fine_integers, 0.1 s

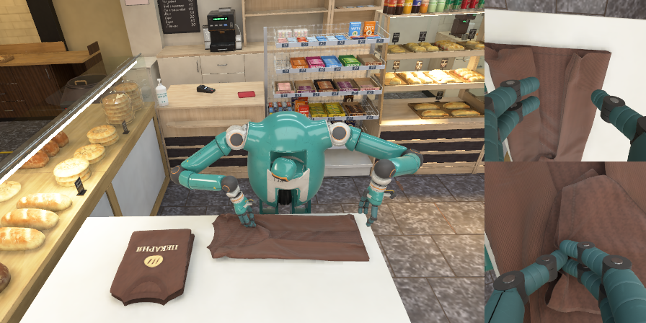R 279 -173 874, 8 38 -92, 95 -31 -5, 0, tips 0 -6 146, 12 3 147, -12 3 148. L 373 295 995, 1 -14 -99, 100 1 1, 55, tips 0 37 145, 12 -35 147, -12 -35 147. Base. Camera 1369 -116 1910, -84 -6 -54, -4 100 -5
27909,-17349,87406,-23102,-16612,-4161,0,0,-617,14583,1152,258,14652,-1151,310,14772,37258,29549,99505,21334,21580,-1439,5468,0,3654,14519,1151,-3503,14663,-1152,-3546,14689,0,0,0

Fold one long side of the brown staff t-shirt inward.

27912,-17357,87412,-23094,-16620,-4146,0,0,1133,13383,1151,-892,13852,-1152,-1040,13822,37264,29548,99502,21334,21581,-1438,5529,0,3681,14522,1152,-3540,14667,-1152,-3592,14692,-9,-22,-1
